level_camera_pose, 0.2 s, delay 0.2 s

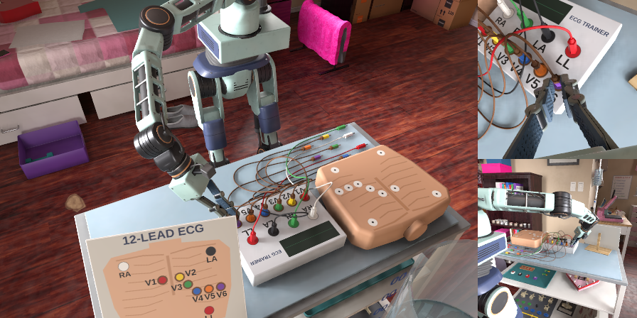R -23 770 596, 60 79 -14, -25 3 -97, 13. Base. Camera 860, 0 69 72, 100 0 0
R494692399560579486475503403013 B500500500

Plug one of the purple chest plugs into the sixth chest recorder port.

R494692399560579487475503403028
